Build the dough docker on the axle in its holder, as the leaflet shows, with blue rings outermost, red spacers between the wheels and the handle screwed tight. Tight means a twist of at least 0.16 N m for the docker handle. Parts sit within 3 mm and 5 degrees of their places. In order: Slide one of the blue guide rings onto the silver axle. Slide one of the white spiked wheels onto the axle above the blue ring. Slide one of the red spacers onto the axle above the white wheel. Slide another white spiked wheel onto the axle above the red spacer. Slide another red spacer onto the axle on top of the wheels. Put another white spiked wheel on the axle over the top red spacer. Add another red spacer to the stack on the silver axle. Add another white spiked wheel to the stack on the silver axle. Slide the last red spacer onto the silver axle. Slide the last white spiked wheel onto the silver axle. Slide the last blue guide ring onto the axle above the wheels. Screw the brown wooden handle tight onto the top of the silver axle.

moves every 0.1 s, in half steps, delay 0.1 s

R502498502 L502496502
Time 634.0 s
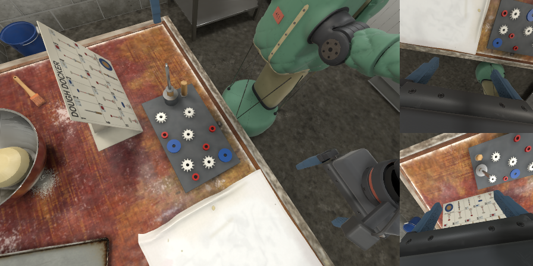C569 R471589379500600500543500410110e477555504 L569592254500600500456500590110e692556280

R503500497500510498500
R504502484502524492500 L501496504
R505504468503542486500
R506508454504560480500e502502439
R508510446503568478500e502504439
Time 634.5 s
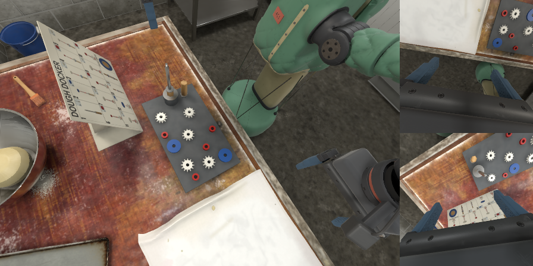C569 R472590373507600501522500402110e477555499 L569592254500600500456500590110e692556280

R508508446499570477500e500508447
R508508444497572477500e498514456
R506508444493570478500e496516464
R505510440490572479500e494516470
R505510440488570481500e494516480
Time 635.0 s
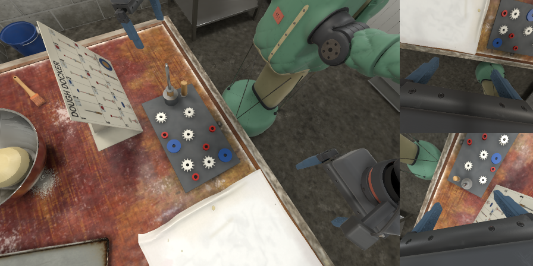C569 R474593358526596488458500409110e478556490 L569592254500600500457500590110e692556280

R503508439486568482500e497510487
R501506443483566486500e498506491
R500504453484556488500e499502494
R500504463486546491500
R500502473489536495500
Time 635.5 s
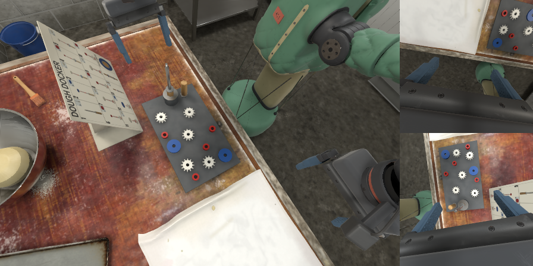C569 R474596342525589462415501447110e478555489 L569592254500600500457500590110e692556280

R500500482490526498500
R500496490494514499500
hold
hold
R502498502
hold
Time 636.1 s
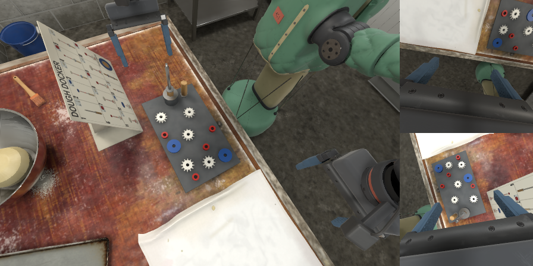C569 R473596338520587454408500462110e478554490 L569592254500600500457500590110e692556280

hold
R503494507
hold
R503496505
hold
hold
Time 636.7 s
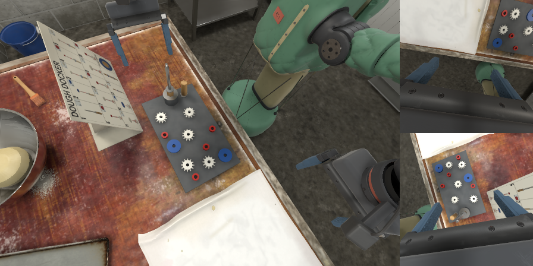C569 R474596339520587454408500461110e478554490 L569592254500600500457500590110e692556280

R516514491500500500462
R535534481
R555554467500496500500
R564562463500492502500e498522446
R569570458500488500500e498528438
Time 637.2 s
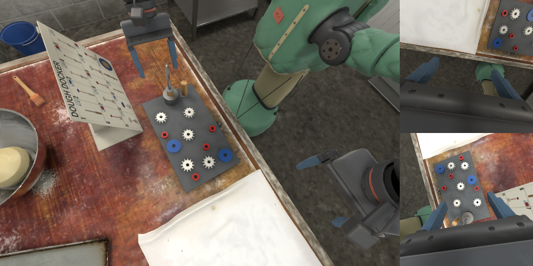C569 R482605333520587454408500460074e478555486 L569592254500600500456500590110e692556280

R571572459498484500500e495536433
R571572457498480500500
R571570459500480500500
R571570459500482500500
R571570459498482500500
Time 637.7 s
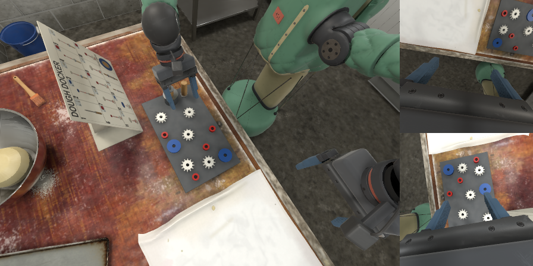C569 R500625321527587458416500446072e478562472 L569592254500600500457500590110e692556280

R571570459498480500500
R571572459500480500500e508552420
R569570458500480500500
R573572457500480500500
R571570459500482500500
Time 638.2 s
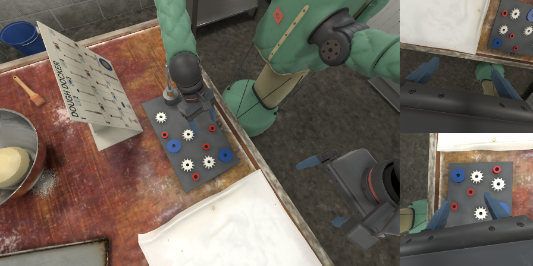C569 R519644309535587464427500432072e479574454 L569592254500600500457500590110e692556280

R571570459498482500500
R568568460498484500500
R564566461500486502500e527552424
R557558464500490502500e530542429
R549546472
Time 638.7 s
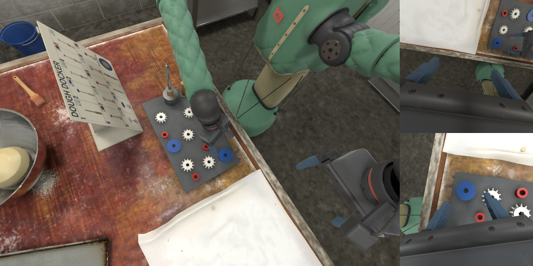C569 R537664297539587469438500421072e483587436 L569592254500600500457500590110e692555280

R533530483498498500500
R521518490
hold
R504500501
hold
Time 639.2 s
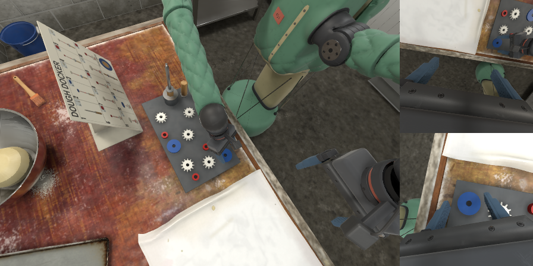C569 R543670293540586469439500420072e487591429 L569592254500600500457500590110e692555280

hold
R502496502
hold
hold
R500494502
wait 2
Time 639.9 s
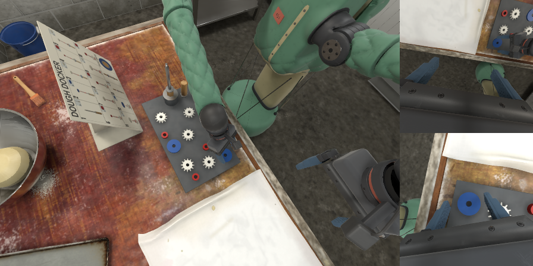C569 R543670293540586469439500420072e487591429 L569592254500600500457500590110e692555280

hold
R501522504
R501544504
R499544504
R499526504 L502496502
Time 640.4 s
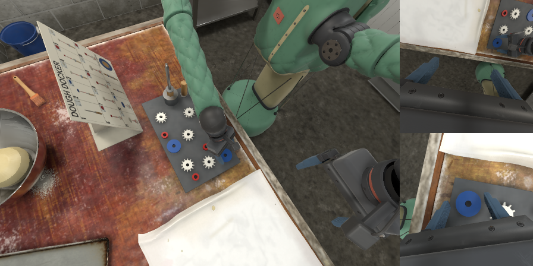C569 R543676293540586469440500420072e487594428 L569592254500600500457500590110e692555280

R499512504
hold
R502500502
R502500502500500500475
hold
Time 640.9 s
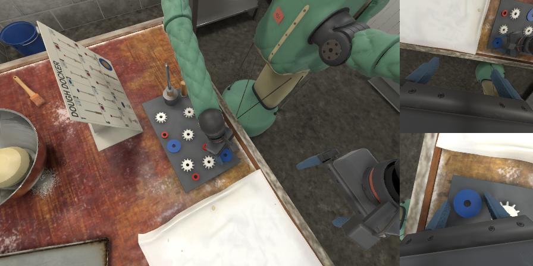C569 R543679294540586469439500420072e486596428 L569592254500600500457500590110e692555280

hold
hold
hold
hold
R493478511
R485456521
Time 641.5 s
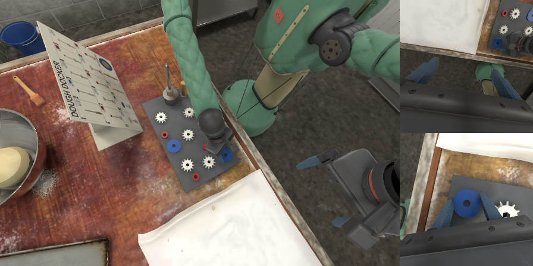C569 R543679294540586470440500420056e486597428 L569592254500600500457500590110e692555280

R466434540
R454426557e476468552
R444424565
R442424567
R444430565502498500500
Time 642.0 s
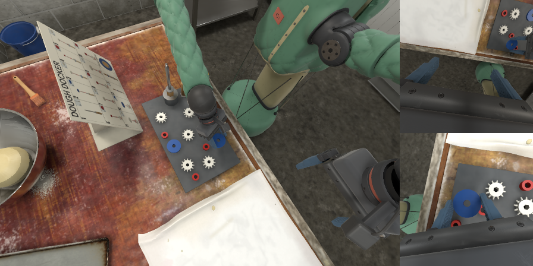C569 R532662306540586469439499421056e480587442 L569592254500600500457500590110e692555280

R442430567502492500500
R444430567500480500500e477500554
R443428569500470500500e481504549
R443428571500464500500
R441430571502462500500
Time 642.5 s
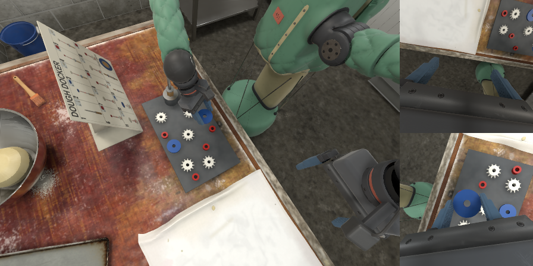C569 R516644323544587476452499412056e474582460 L569592254500600500456500590110e692556280

R441428571502462500500
R443426569500460500500e493502523
R443430569500462498500e496498520
R439432572500460500500e496496516
R437438572502462500500e497498514
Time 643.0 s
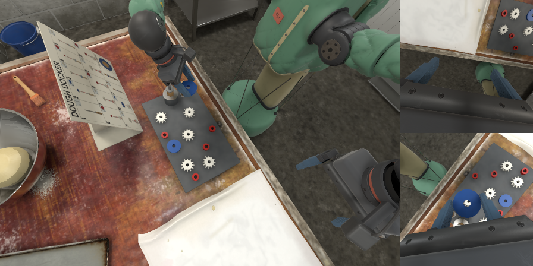C569 R501626342550586492485499401056e470582472 L569592254500600500457500590110e692556280

R437448570502464500500e498500510
R440464564500470500500e496506509
R449484552500476500500e496510507
R461496536502486500500
R474502523502494500500
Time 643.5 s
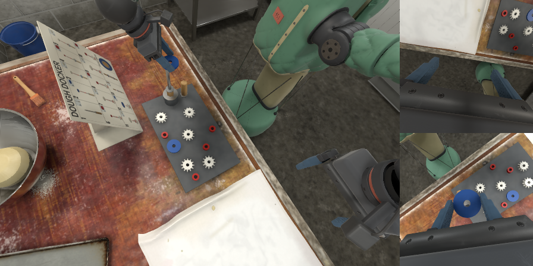C569 R485617357550587505512499401056e469580480 L569592254500600500457500590110e692556280

R489502512
hold
hold
hold
R503504505
R503512507
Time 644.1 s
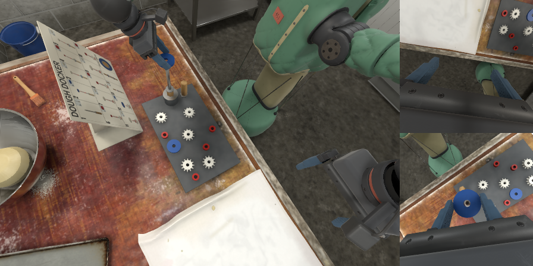C569 R483618359549587507513500401056e469581481 L569592254500600500457500590110e692556280

R501518506
R501524504
R502532502
R502542502
R502556502e494534490
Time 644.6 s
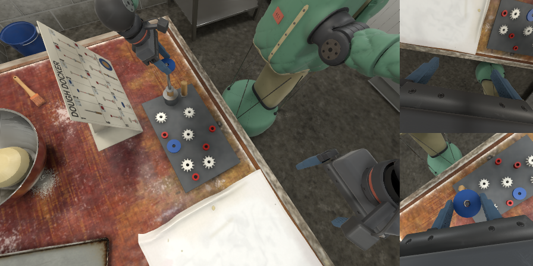C569 R483625359549587507513500401056e468585482 L569592254500600500457500590110e692556280

R499572504e492540488
R499584504e492548490
R502592502e492552488
R502578502e495544487
R502558502
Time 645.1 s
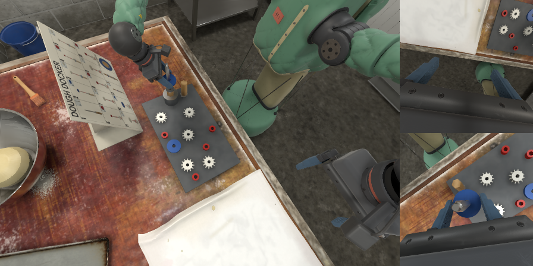C569 R483647359550587507513500401056e466594482 L569592254500600500457500590110e692556280

R501540504
R502528502
R502518502
R502510502
hold
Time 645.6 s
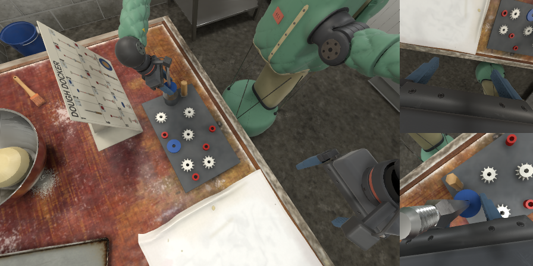C569 R483656359549587507513500401056e465600482 L569592254500600500457500590110e692556280

hold
R502498502
hold
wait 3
R501500504
hold
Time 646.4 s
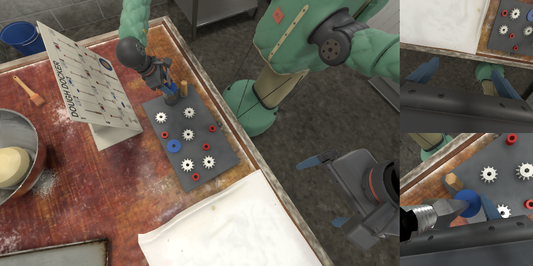C569 R483657359550587507513500401056e465600482 L569592254500600500457500590110e692556280

hold
hold
R502500502500500500518
hold
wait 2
R490498500500496500500
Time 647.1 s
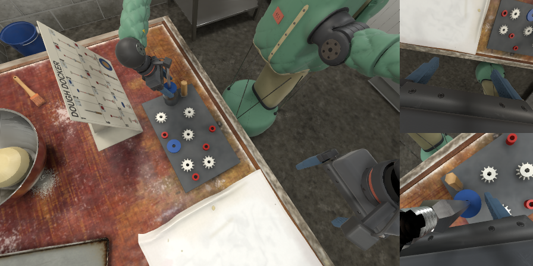C569 R483657359550587506513500401074e465601482 L569592254500600500457500590110e692556280

R468500495500490500500
R451508479500480500500
R444520457500470500500e518520402
R460526433500464500500
R487524421500462502500
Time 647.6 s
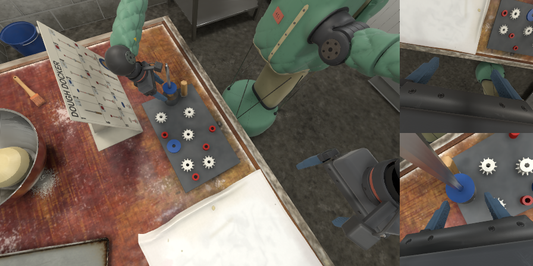C569 R474659354549586513527500404074e466603472 L569592254500600500456500590110e692556280

R507526424500464502494
R514528438500470502500
R509528461500480502500
R506524481498486502500
R501516496498492502500
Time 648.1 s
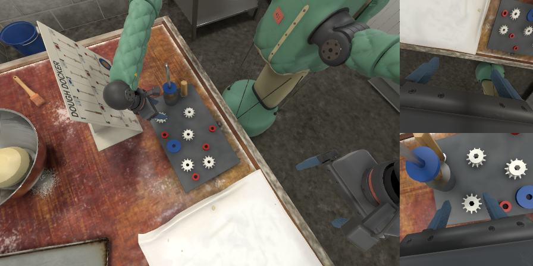C569 R473667337543586527552500415068e474608447 L569592253500600500457500590110e692556280

R502506500
hold
hold
hold
R500522502
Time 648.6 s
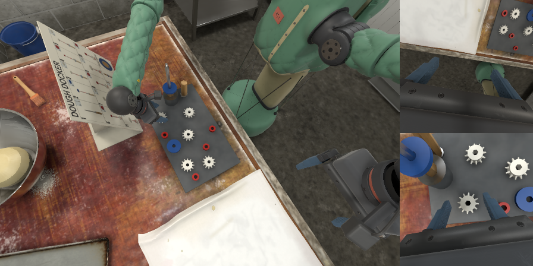C569 R473670336542587527555500417068e475609445 L569592254500600500456500590110e692556280

R499544504e509528479
R499544504
R498524502
R500512502
R502502502
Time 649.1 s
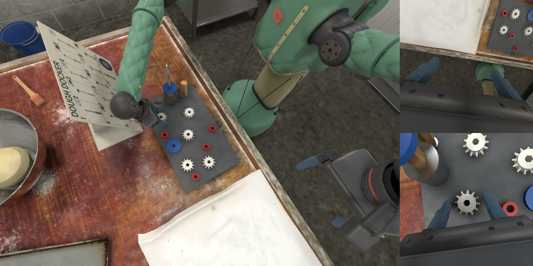C569 R473678335542587527555500417068e475613445 L569592254500600500457500590110e692556280

R502498502
R502498502500500500476
hold
hold
hold
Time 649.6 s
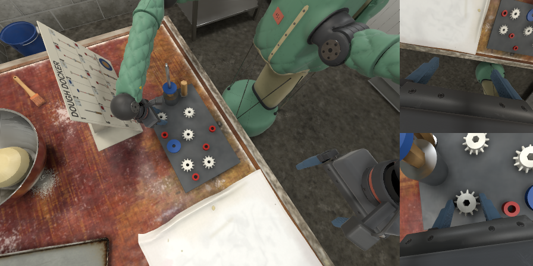C569 R473679336542587527555500417052e475613444 L569592254500600500457500590110e692556280

hold
hold
R503472505500502500491
R502444509500504500500
R503412515500512500500
R507398522500518500500
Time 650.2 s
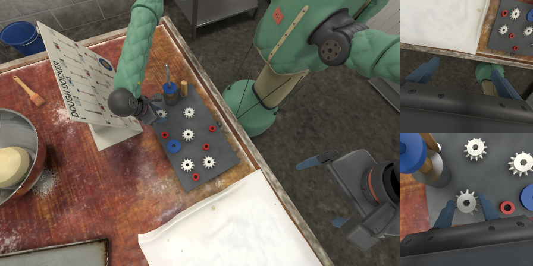C569 R473672336542587527553500415051e475611446 L569592253500600500457500590110e692556280

R507388524500522500500e494452527
R507388524500524498500e496452528
R507390524500526498500e497452524
R506390526500526500500e497454530
R508388526500522500500e500454527
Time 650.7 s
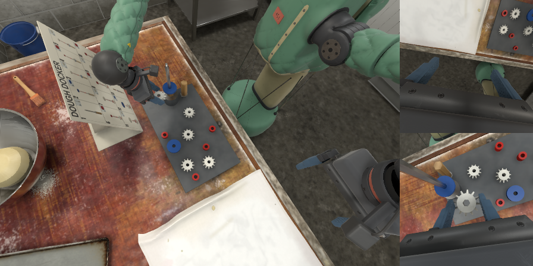C569 R475643342547587517534500406051e472596457 L569592254500600500457500590110e692556280

R510390529498516498500e501456521
R514396538
R520412548500502500500
R526442555
R528476556
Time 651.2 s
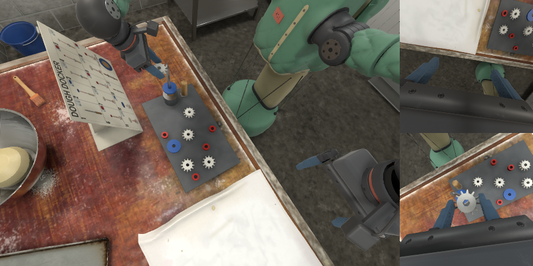C569 R478618351548587512524500403051e471583469 L569592254500600500457500590110e692556280

R522498546
R516504528e497504512
R509504514
hold
hold
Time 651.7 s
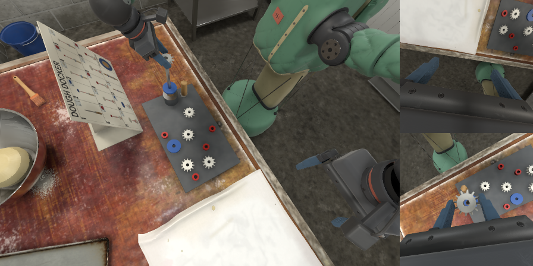C569 R483618359548587512524500403051e469581479 L569592254500600500457500590110e692556280

R501498504
hold
hold
R502504502
R502512502
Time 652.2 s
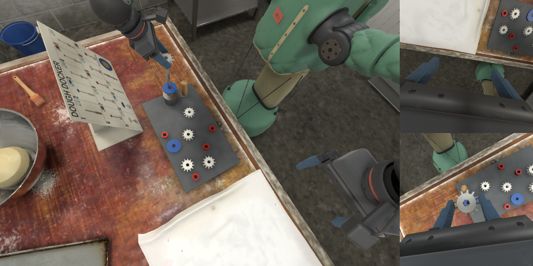C569 R483618359548587512524500403051e469582479 L569592254500600500457500590110e692556280

R502520502
R502524502
R502532502
R501542504
R501558504e494532490
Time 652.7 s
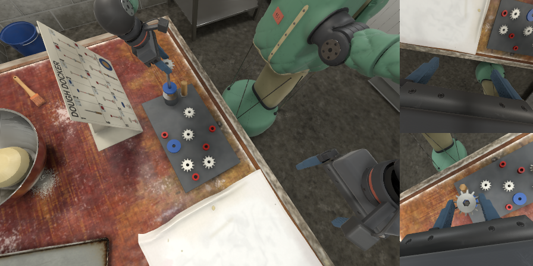C569 R483625359548587512525500403051e468585479 L569592254500600500457500590110e692556280

R502570502e493538484
R502584502e492548488
R500594502e493554486
R500574502
R502550502
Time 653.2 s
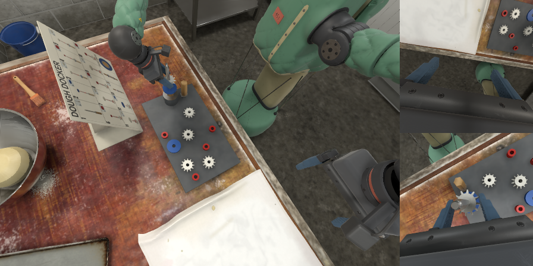C569 R482647359549587512525500403051e466595480 L569592254500600500457500590110e692556280

R503530503
R503520503
R502512502
R500508502
hold
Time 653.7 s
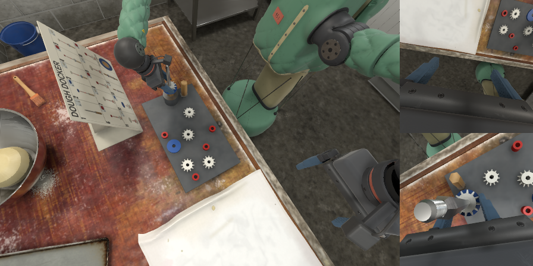C569 R483654359548587512525500403051e465600479 L569592254500600500457500590110e692556280

hold
hold
R501498504500500500517
hold
hold
R502498502
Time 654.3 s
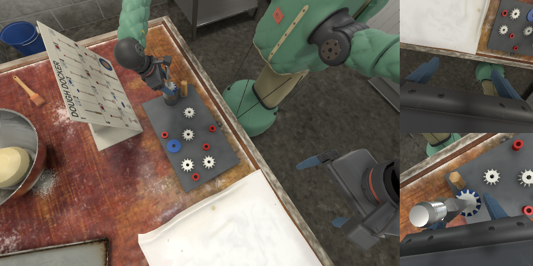C569 R483655359549587512524500403068e465600479 L569592254500600500457500590110e692556280

R491490494
R470478479
R457476453500506500500e514496440
R456488424500518500500e519502416
R469506401500530500500e524516405
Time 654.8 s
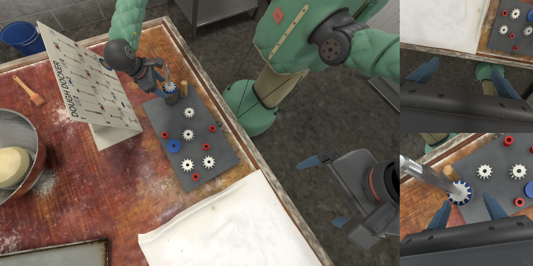C569 R476652352549586511521500402068e466599474 L569592254500600500456500590110e692556280

R493526394500538500500e525528409
R514540394500540502473
R525548397498540502500
R526550412498536502500
R523548427498532502500
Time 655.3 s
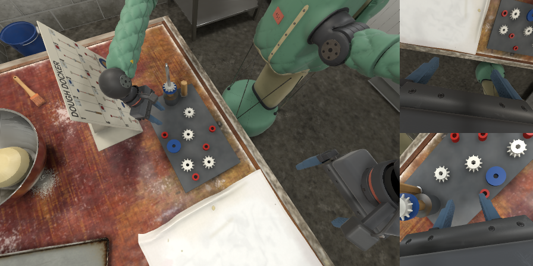C569 R476661325550586495488500401042e472604454 L569592254500600500457500590110e692556280

R516542448498526500500
R509534471498516500500
R504520491500508502500
hold
hold
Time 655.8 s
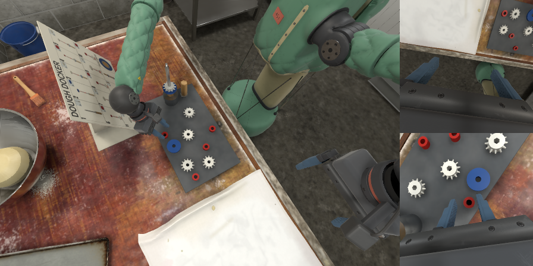C569 R479670315548587487473500404041e474610447 L569592254500600500457500590110e692556280

hold
hold
R500520500e509518477
R500540500e510526476
R500540500
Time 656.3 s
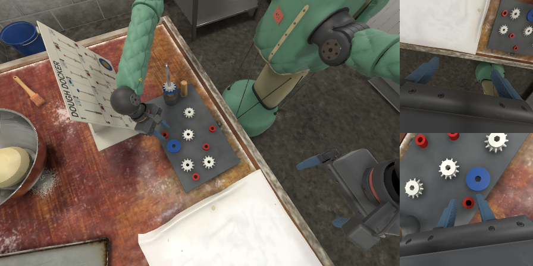C569 R479673314548587487473500404041e474610447 L569592254500600500456500590110e692556280

R500524502
R502510502
R502502502
hold
R502498502500500500477
